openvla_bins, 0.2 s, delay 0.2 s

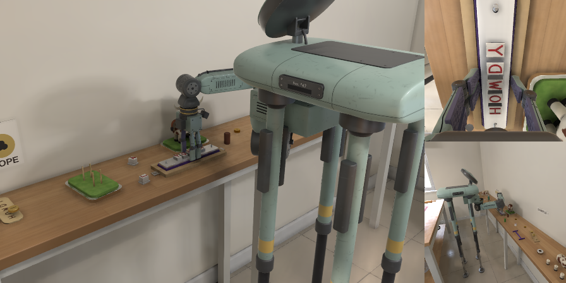R -82 37 1568, -1 91 41, -66 -31 69, 54. Base. Camera 1554, 0 -92 -40

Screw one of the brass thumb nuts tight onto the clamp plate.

142 105 139 127 139 132 97 128 128 128
